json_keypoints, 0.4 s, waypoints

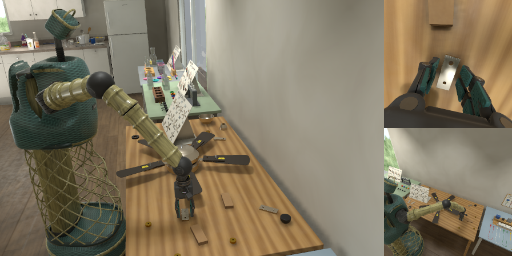R 801 -588 789, 0 0 -100, -99 -16 0, 48. Base. Camera 984 -1802 1708, -10 92 -39, 99 9 -4
{"arm": {"points": [800.9, -588.1, 909.5, 834.6, -582.9, 789.5, 767.8, -593.4, 789.4]}, "base": [0.0, 0.0, 0.000]}

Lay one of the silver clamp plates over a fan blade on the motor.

{"arm": {"points": [800.4, -588.1, 898.9, 833.8, -583.4, 778.9, 767.1, -593.8, 778.9]}}
